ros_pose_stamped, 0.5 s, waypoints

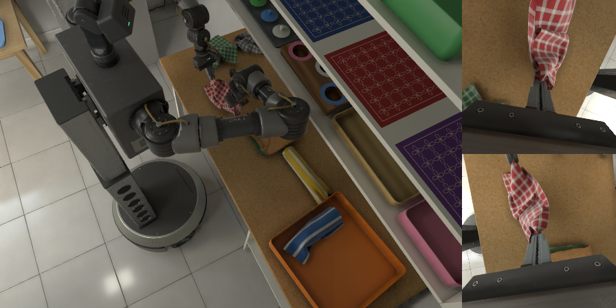R 461 -108 983, 21 32 -92, 98 -7 20, 2. L 461 93 933, 6 -32 -94, -100 -5 -5, 2. Base. Camera -63 -752 2175, 27 35 -90, 82 -57 2
right_pose: {position: {x: 0.4610, y: -0.1076, z: 0.9835}, orientation: {x: -0.706, y: -0.681, z: -0.191, w: 0.041}}
right_gripper: {position: 0.0019}
left_pose: {position: {x: 0.4609, y: 0.0931, z: 0.9329}, orientation: {x: 0.713, y: -0.681, z: 0.137, w: 0.096}}
left_gripper: {position: 0.0021}
base: {forward: 0.0000, left: 0.0000, turn_left: 0.000}

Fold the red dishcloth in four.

right_pose: {position: {x: 0.4529, y: -0.0871, z: 0.9910}, orientation: {x: -0.714, y: -0.676, z: -0.174, w: 0.061}}
right_gripper: {position: 0.0000}
left_pose: {position: {x: 0.4673, y: 0.1272, z: 0.9769}, orientation: {x: 0.672, y: -0.719, z: 0.155, w: 0.087}}
left_gripper: {position: 0.0000}
